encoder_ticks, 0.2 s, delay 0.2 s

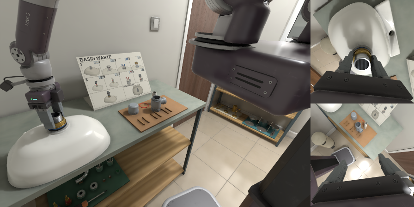R joints 8 -6 15 143 58 27 46, 318 -138 419, 26 35 -90, 94 -31 15, 94. L joints 58 64 22 62 0 31 -167, 314 593 141, 0 0 -100, 94 -33 0, 52. Torso joints 910. Camera -181 443 458, 78 -37 -50, -39 -92 6
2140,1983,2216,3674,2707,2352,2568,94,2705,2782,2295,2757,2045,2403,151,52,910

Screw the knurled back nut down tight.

2141,1983,2217,3673,2707,2353,2566,94,2705,2783,2294,2755,2044,2405,152,65,910
